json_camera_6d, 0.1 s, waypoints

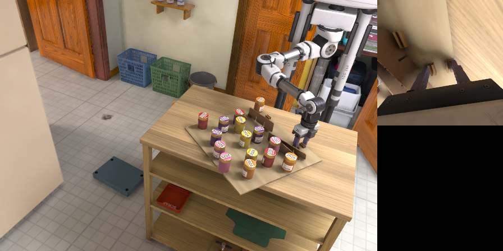R 518 91 1450, -7 78 62, 88 -25 41, 54. Base. Camera 1783, 6 -79 -60
{"arm": {"position": [0.518, 0.091, 1.450], "rotation": [-0.472, -0.572, 0.671, 0.879, -0.246, 0.409], "gripper": 0.054}, "base": [0.000, 0.000, 0.000]}

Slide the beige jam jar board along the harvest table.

{"arm": {"position": [0.572, 0.110, 1.430], "rotation": [-0.588, -0.516, 0.623, 0.807, -0.319, 0.497], "gripper": 0.044}, "base": [0.000, 0.000, 0.000]}
